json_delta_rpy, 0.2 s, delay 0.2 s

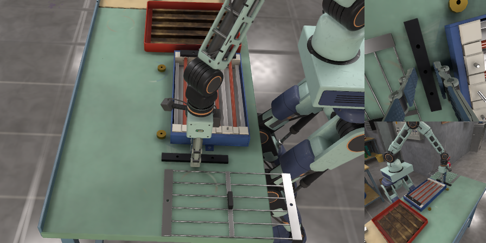R 418 284 19, 0 1 -100, 1 -100 -1, 34. Base. Camera 476 982 941, -2 -66 -75, -100 -2 4

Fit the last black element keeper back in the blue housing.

{"arm": {"grip": 0.10}}
